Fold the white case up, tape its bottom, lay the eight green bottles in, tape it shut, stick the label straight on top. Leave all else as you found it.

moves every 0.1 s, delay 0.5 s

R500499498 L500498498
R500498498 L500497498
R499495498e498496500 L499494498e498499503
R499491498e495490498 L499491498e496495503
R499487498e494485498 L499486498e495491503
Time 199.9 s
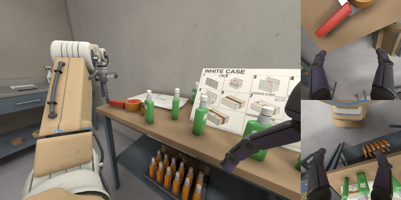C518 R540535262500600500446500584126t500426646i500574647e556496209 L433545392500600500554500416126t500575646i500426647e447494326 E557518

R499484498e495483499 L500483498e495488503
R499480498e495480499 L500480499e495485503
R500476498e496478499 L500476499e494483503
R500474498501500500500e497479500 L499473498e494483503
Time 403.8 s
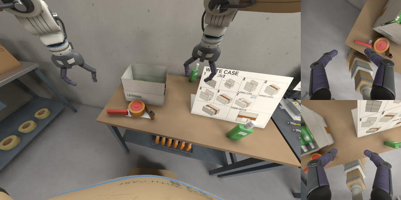C548 R554568346509599515584500446070t500456646i500543646e569496285 L425571340494598517595500532070t500544646i500457646e399495284 E504548

hold
R501500499
hold
hold
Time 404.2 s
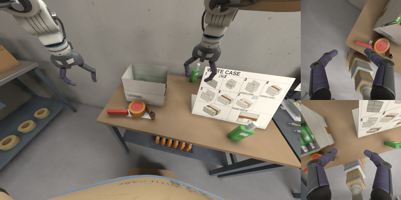C548 R554567345509598515584500446070t500456646i500543646e570495284 L425571339495598517595500532070t500544646i500457646e399495283 E504548

R512503490t500496500i500504500
R524508482499500499500
R538513474497500498500
R546517468496500498500
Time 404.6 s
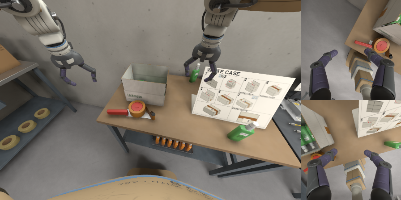C548 R554568345509599514584500446070t500456646i500543646e570495284 L425571339495598517595500532070t500544646i500457646e399495283 E504548

R550518465496499499500
R549518464496498500500
R550518464495497501500
R549518466495496502500
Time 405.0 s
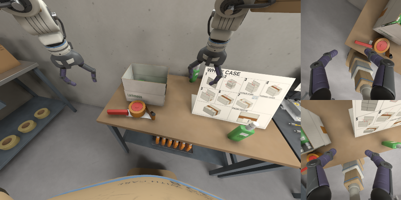C548 R563571339511599513584498446077t500453646i500546646e581494282 L425571339495598517595500532070t500544646i500457646e399495283 E504548

R549518466495496503500
R549518466495495503500e539513473
R549517465496494504500e537514469
R547517466497493504500
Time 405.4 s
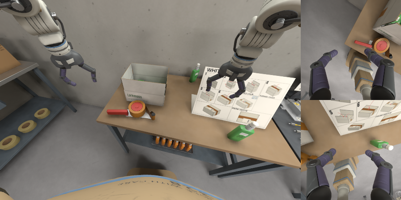C548 R583579325511599508586495449077t500452646i500546646e604496275 L425571339495598517595500532070t500544646i500457646e398495283 E504548

R539514472498494504500
R529511478498495503500
R515505488
R505501495
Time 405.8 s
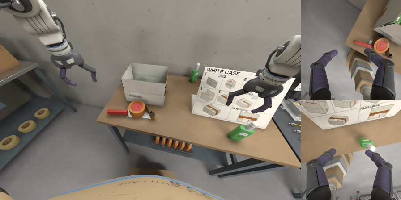C548 R604587311505600502589497455077t500452646i500546646e622502262 L425571339495598517595500532070t500544646i500457646e398495283 E504548

R499498499500500500500
hold
hold
R500508499500499500500
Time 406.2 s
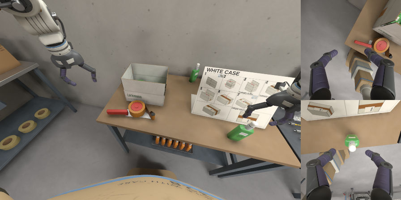C548 R616593302500600500593501462077t500452646i500546646e631509252 L425570340494598517595500532070t500544646i500457646e398495284 E504548

R500518500500497500500
R500527500
R500531499e505523509
R499531499e506526508
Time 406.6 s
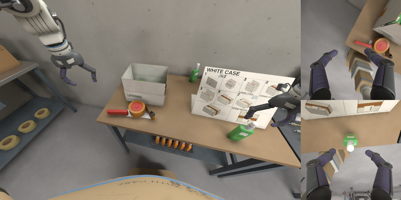C548 R616593302499600500593501462077t500452646i500546646e632509252 L425571340494598517595500532070t500544646i500457646e398495283 E504548

R499529498e503520507
R499523498e502516505
R499516499e502514504
R499509499e501509503
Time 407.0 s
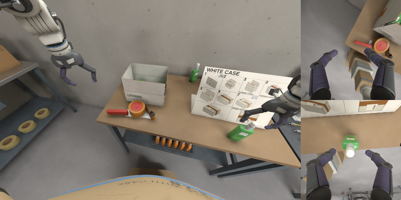C548 R617603303499600500594500465077t500452646i500546646e633515255 L425571340494598517595500532070t500544646i500457646e398495283 E504548

R500505499e500504502
Re500502501
R499499499
hold
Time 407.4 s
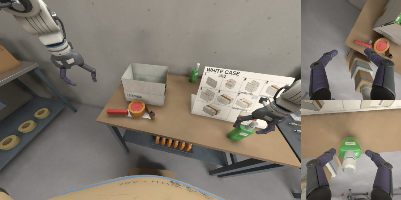C548 R616614303499600500594501465077t500452646i500546646e634522257 L425571340494598517595500532070t500544646i500457646e398495283 E504548

hold
Rt500506500i500494500
hold
hold
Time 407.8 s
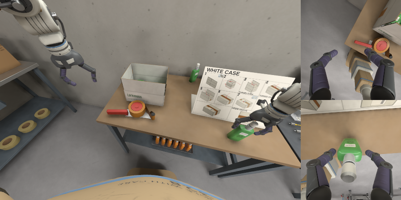C548 R617616303499600500594501465077t500452646i500546646e635524257 L425571340494598517595500532070t500544646i500457646e398495283 E504548

Rt500505500i500495500
Ri500495500
Rt500505500i500495500
Rt500499500i500495500
Ri500495500
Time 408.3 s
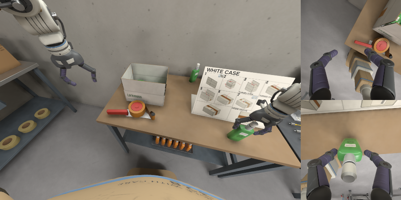C548 R617616303499600500594501465067t500458646i500541646e635524257 L425571340494598517595500532070t500544646i500457646e398495283 E504548

Rt500505500i500494500
Rt500515498i500482497
Rt500523495i500471492
Rt500524494i500468490
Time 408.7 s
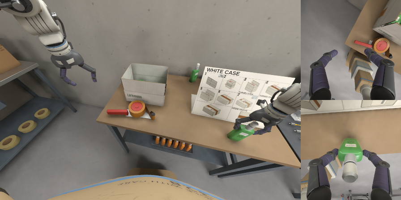C548 R617616303499600500594501465059t500461646i500537646e635524257 L425571340494598517595500532070t500544646i500457646e398495283 E504548

R499497499t500525494i500466489
R499493499
R499487499t500524494
R499478498
R499470498
R499461499
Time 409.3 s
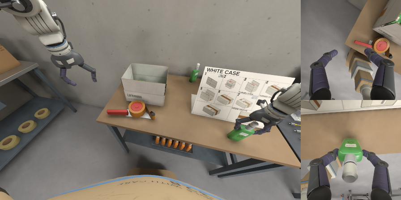C548 R617616303499600500594501465054t500464646i500534646e635524257 L425571340494598517595500532070t500544646i500457646e398495283 E504548

R497454500
R486450502505500500500e494474493
R475450504510501501500e495474489
R467450505512501502500e495475487
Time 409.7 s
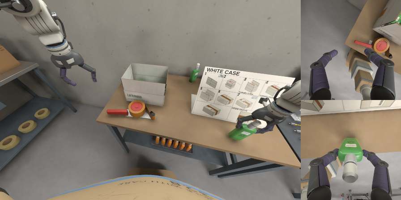C548 R617610302499600500593501465054t500464646i500534646e635521255 L425571340494598517595500532070t500544646i500457646e398495283 E504548

R464451506512501503500e492475490
R463453508512500504500e491477493
R463456508511500504500e490480496
R461456508511500503500e488480499
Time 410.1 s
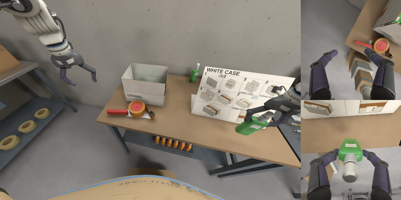C548 R613591303499600506593503465054t500464646i500534646e634512250 L425571340494598517595500532070t500544646i500457646e398495283 E504548

R460457508511500503500e486479500
R460458508511499503500e484478501
R461460507510499503500
R467465506508499502500
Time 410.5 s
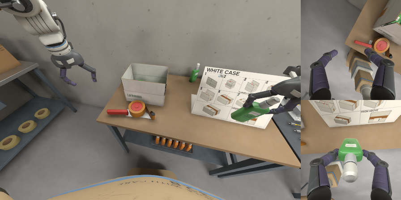C548 R599572307495597523593513465054t500464646i500534646e631503246 L425571340494598517595500532070t500544646i500457646e398495284 E504548

R475474504506499501500
R487485502504499501500
R496494500
hold
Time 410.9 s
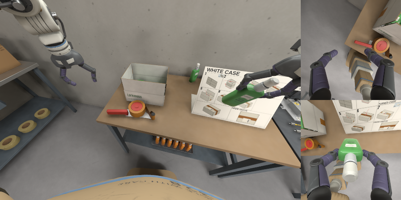C548 R582554311492592539592522468054t500464646i500534646e624493246 L425570340494598517595500532070t500544646i500457646e398495283 E504548

hold
hold
hold
hold
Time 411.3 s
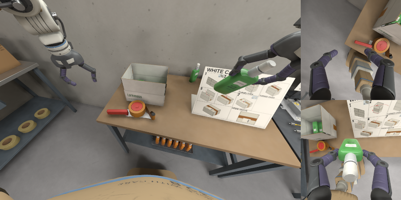C548 R574545314490589545592525471054t500464646i500534646e621490246 L425571340495598517595500532070t500544646i500457646e399495283 E504548

R501499499
hold
hold
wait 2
B503500507
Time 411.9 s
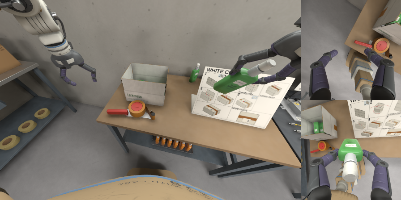C548 R574545314490589545592526471054t500464646i500534646e621490246 L425571340495598517595500532070t500544646i500457646e398495283 E504548

B508501519
B513503532
B518504545
B523506557
B527507565
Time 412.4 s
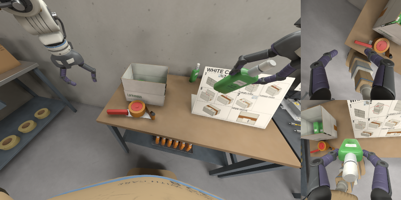C548 R574546314490589545592526471054t500464646i500534646e621490247 L425570340495598517595500532070t500544646i500457646e398495283 E504548

B530507572
B531507576
B532508578
B531508577
